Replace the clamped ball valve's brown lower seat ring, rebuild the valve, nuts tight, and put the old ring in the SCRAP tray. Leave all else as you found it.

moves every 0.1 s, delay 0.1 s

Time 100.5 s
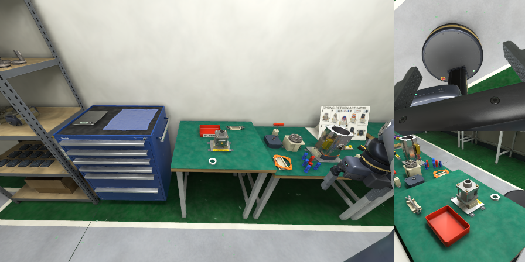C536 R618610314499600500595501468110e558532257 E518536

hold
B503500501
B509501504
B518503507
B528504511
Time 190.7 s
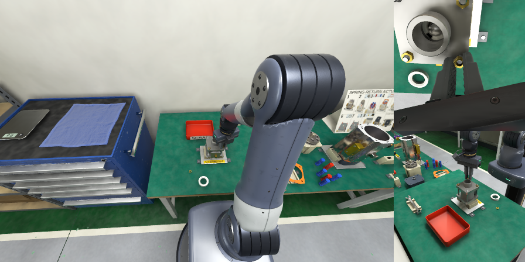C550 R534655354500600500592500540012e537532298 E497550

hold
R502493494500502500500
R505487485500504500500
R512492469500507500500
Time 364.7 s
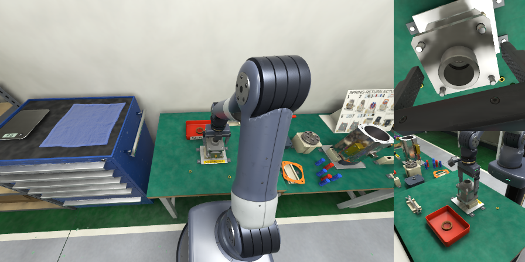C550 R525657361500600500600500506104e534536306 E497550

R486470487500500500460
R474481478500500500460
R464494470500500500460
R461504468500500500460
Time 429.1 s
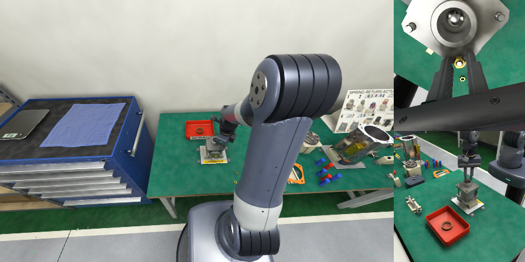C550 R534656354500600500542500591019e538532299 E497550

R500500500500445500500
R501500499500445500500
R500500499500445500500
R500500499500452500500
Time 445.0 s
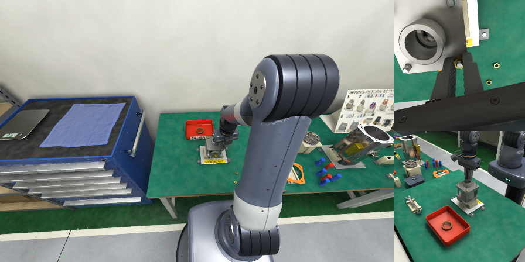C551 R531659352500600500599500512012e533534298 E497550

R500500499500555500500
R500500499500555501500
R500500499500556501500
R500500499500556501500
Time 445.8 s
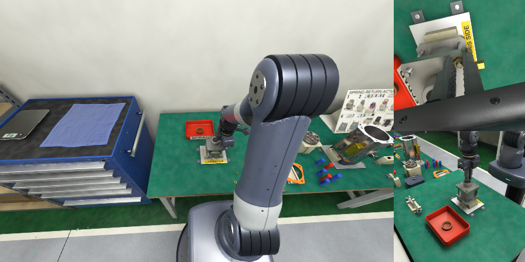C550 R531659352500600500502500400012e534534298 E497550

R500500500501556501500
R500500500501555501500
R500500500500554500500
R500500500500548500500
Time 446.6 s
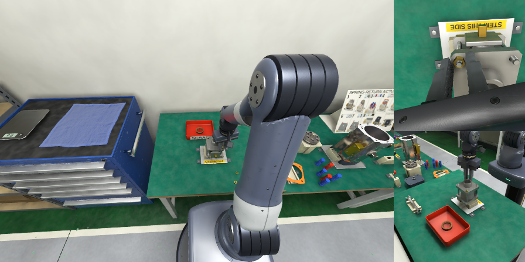C550 R534657354500600500404500472019e537533300 E497550

R500499499500496500500
R500499499500477500500
R500500500500456500500
R501500500500446500500
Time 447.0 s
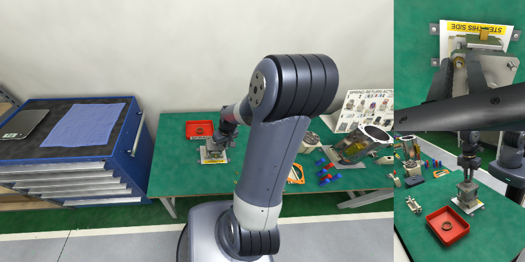C550 R534657354500600500413500450019e537533300 E497550

R501499499500445500500
R501499499500445500500
R500500499500444500500
R500500500500445500500
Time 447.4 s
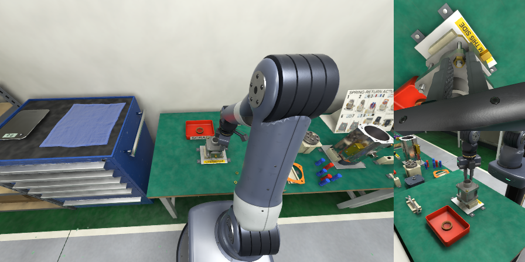C551 R531659352500600500478500402019e533534298 E497550

R500500500500445500500
R501500500500445500500
R501499499500445500500
R500499499500445500500
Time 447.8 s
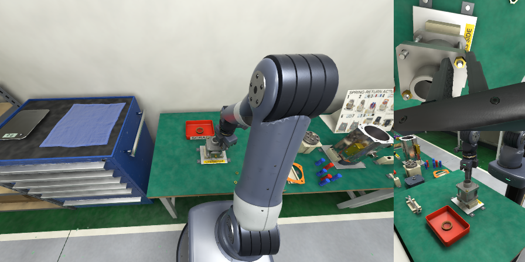C550 R534657354500600500557500418019e537533300 E497550

R500500499500444500500
R500500500500445500500
R501500500500445500500
R501499500500451500500
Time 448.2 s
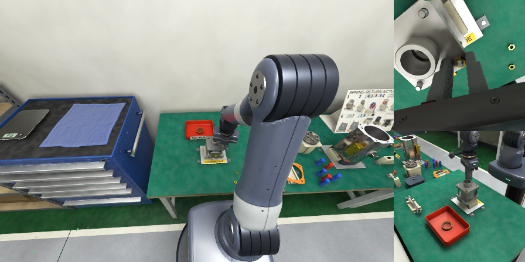C550 R534657354499600500599501488019e537533300 E497550

R501499499500462500500
R500500499500478500500
R500500499
hold
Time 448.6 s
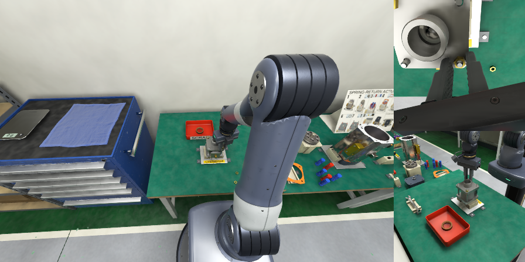C551 R531659352499600500594501533019e534534298 E497550

R501499500501500500480
hold
hold
hold
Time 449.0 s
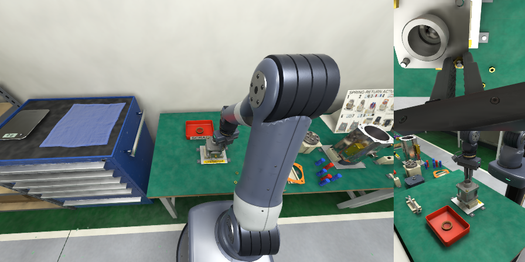C551 R531659352499600500594500534013e534534298 E497550

hold
hold
R500500499500516500500
R500500499500533500500
R500500499499544500500
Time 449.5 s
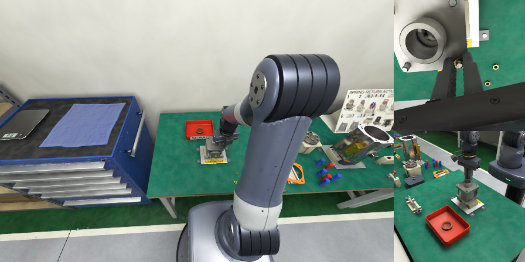C550 R534657354499600501598500518012e538532299 E497550

R500500499499551500500
R500500499500555501500
R500500499500555501500
R500500499500555501500
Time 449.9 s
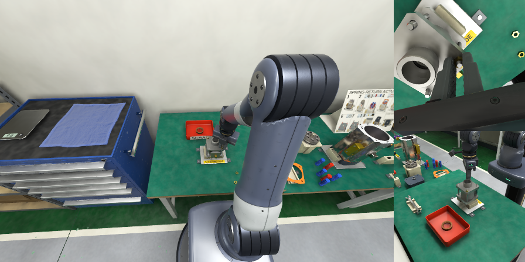C550 R534657354500600500583500445012e537533300 E497550

R500500499500556501500
R500500500500555501500
R500500500500555501500
R500500500500556501500
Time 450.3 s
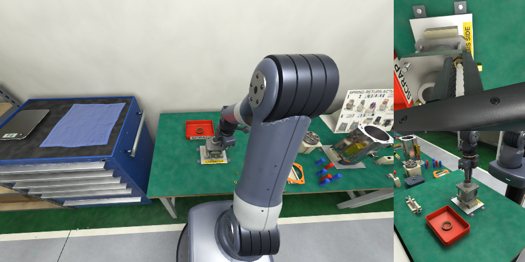C551 R531659352500600500515500401012e534534298 E497550

R499500500500554500500
R500500500500542500500
R500500500500528500500
R500500500500515500500
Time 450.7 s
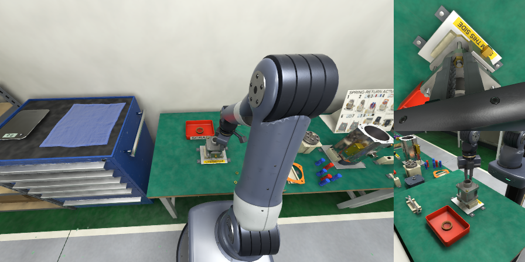C551 R531659352500600500450500413013e534534298 E497550

hold
hold
R500500499501501500510
R500500499501501500506
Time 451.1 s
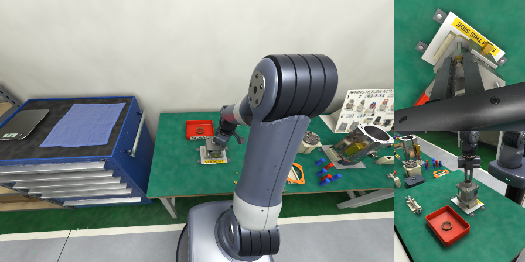C550 R531659353500600500443500418014e533535299 E497550

hold
hold
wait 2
R501488500
R503477498500496500500
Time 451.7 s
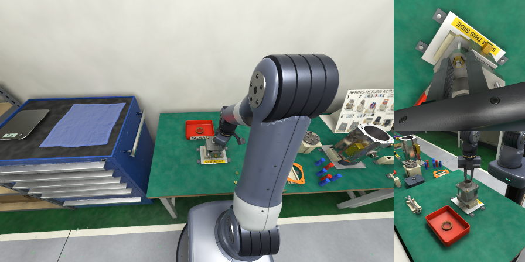C550 R534657354500600500443500418020e537533300 E497550

R513479487500477500500
R523490477500457500505
R528500472500447500500
R528508472499444500500
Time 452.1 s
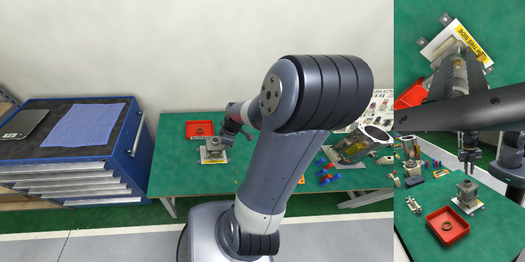C550 R539650349500600501473500404020e540529290 E497550

R525516475499443499500
R522523479500443499500
R519531482500444500500
R516537485500443500500
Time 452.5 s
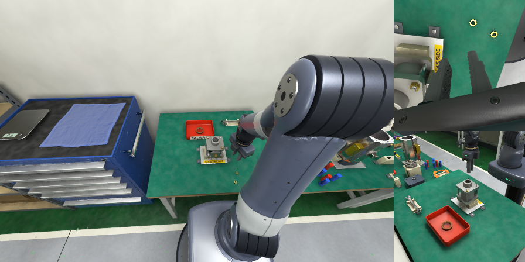C550 R547658337499600500554500416025e539531287 E497550

R511542490500445499500
R507544494500449499500
R504537496500461500500
R502526498501474500500
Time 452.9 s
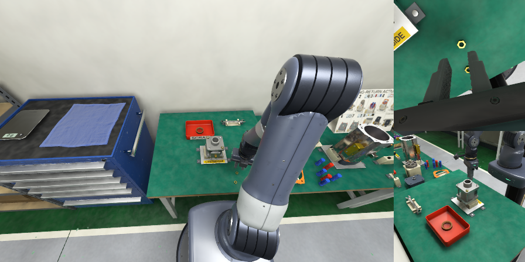C550 R552676332499600500598501481025e545538304 E497550

R500514499501487499500
R500504500500496499500
R500499500500499500500
hold
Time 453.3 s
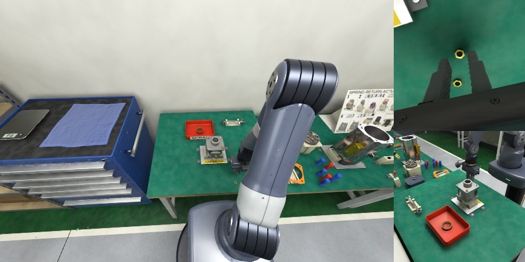C550 R556682333500600500600500506025e551540312 E497550

hold
R500508499
R501515499500501500500
R501516500
